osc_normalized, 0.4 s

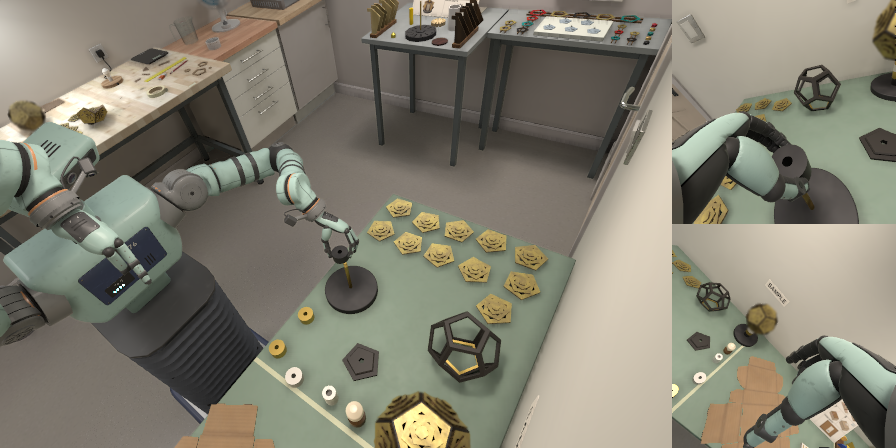R 405 -17 500, 0 0 -100, 100 0 0, 61, tips 13 -11 103, 13 89 104, 5 37 62. L 503 348 183, 23 -35 -91, -84 -54 0, 36, tips 13 -14 104, 18 -62 105, 3 -63 105. Base. Camera 942 -58 927, -50 47 -73, 79 59 -16

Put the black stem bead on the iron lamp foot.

[0.001, -0.001, 0.000, 0.000, 0.000, 0.000, -0.51, 0.000, 0.000, 0.000, 0.000, 0.000, 0.000, 0.000, 0.000, 0.000, -0.048, 0.128, 0.023, 0.000, 0.000, 0.000, 0.47, 0.000, 0.000, 0.000, 0.000, 0.000, 0.000, 0.000, 0.000, 0.000, 0.000, 0.000, 0.000]
